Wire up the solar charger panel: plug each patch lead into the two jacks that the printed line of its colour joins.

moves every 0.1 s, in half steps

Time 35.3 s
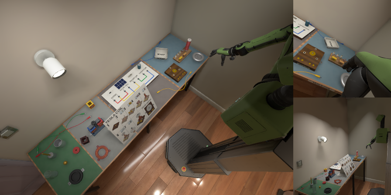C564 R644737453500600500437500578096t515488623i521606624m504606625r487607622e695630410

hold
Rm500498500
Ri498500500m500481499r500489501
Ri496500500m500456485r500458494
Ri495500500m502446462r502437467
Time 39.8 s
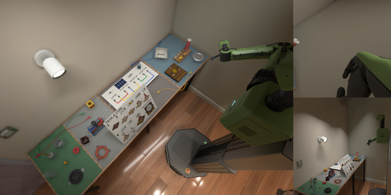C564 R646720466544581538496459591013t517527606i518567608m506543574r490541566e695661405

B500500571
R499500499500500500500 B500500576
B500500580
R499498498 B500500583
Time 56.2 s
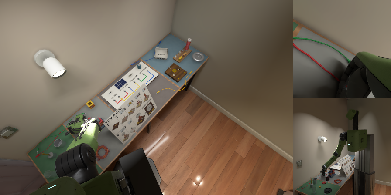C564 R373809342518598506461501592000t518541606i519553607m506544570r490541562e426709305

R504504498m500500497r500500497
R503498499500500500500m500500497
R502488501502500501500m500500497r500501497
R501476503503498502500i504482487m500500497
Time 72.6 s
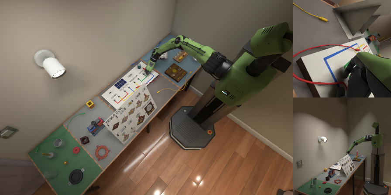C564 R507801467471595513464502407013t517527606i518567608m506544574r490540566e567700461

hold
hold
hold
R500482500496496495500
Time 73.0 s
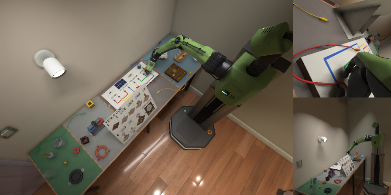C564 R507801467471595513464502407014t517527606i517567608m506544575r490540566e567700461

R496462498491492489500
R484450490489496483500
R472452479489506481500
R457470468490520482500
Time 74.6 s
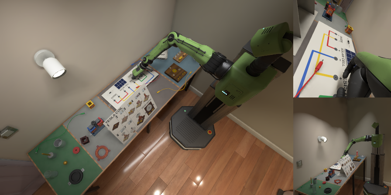C564 R482792442497600503408499461014t517527606i517567608m506544575r490540566e552689456

R490500472491538502500
R494500474491538502500
R498500476490538503500
R499500477490538503500
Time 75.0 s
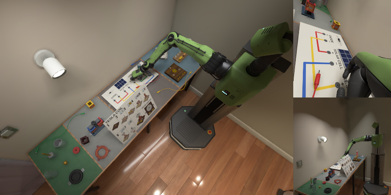C564 R480792437496600497401495488014t517527606i517567608m506544575r490540566e551689456

R502500480488538505500
R505500481488536505500
R509500482488536505500
R511500485488536505500
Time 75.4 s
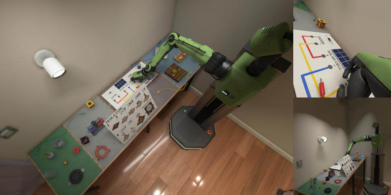C564 R481792433491599491401492515014t517527606i517567608m506544575r490540566e553691457

R512500487487536506500
R514500488487536506500
R514500488485536507500
R516502491485536507500
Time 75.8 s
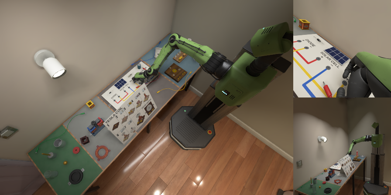C564 R483792430485598485408491538014t517527606i517567608m506544575r490540566e555694457

R518502493485536507500
R516502494485536507500
R516504494485536507500
R516506494485536507500
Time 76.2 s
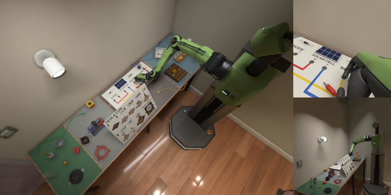C564 R486792429475595480421492561014t517527606i517567608m506544575r490540566e559699457

R517504496487534506500
R516506497487534506500
R515506496488532507500
R512506495490526506500
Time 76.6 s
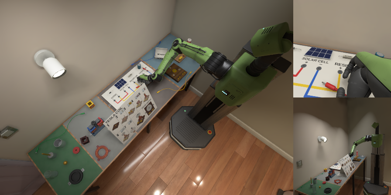C564 R489793428464591478442496581014t517527606i517567608m506544575r490540566e563705457

R510504497493520504500
hold
R503500500498504501500
R500500500
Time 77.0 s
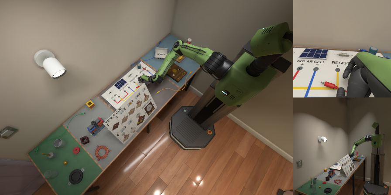C564 R490794427460589479450498586014t517527606i517567608m506544575r490540566e565708456

hold
hold
R494504500
R487508497
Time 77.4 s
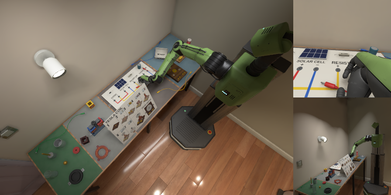C564 R490794427460589478450499586014t517527606i517567608m506544575r490540566e565708456

R482512494
R482514494502500499500
R482516491
R485516492
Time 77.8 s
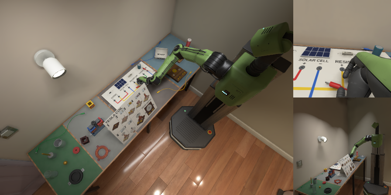C564 R486798426461590479450499586014t517527606i517567608m506544575r490540566e566714452

R486516493499500498500
R489516493
R491516495500500497500
R493516495
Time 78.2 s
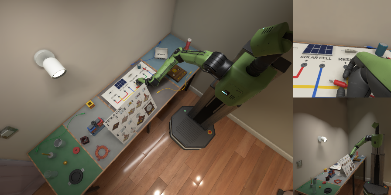C564 R484801425463590479450500586014t517527606i517567608m506544575r490540566e567719449

R496512498
R499508498499500498500
R499504498
hold
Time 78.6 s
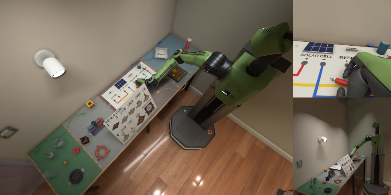C564 R483803424463590478450500586014t517527606i518567608m506544575r490540566e567721447

hold
Rt500505500i500495500
hold
Ri500495500
Ri500495500
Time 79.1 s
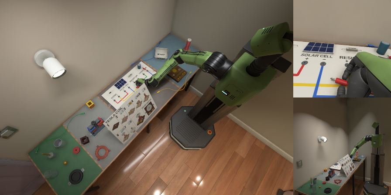C564 R483803424463590478450500586007t517531606i518563608m506544575r490540566e567721447

Rt500501500i501495500
Rt500502500i501495500
Rt500503500i501495500
Rt500504500i500495500
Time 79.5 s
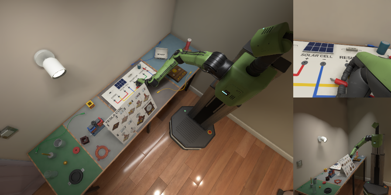C564 R483803424463590478450500586002t518533606i519557608m506544575r490540566e567721447

Rt500502499i500497499
Rt501510495i502491494m500500497r500500498
Rt502517490i503485489r500500497
Rt502514492i503487491m500500497r500500497
